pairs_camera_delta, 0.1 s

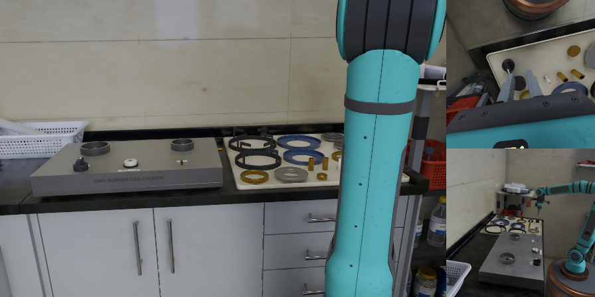R 441 -10 1001, 0 95 31, -100 3 -9, 26. Camera 402, -2 -95 -30

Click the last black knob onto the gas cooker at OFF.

position x=+36 y=+26 z=+13 rotation rx=-0.1 ry=+0.1 rz=-0.7
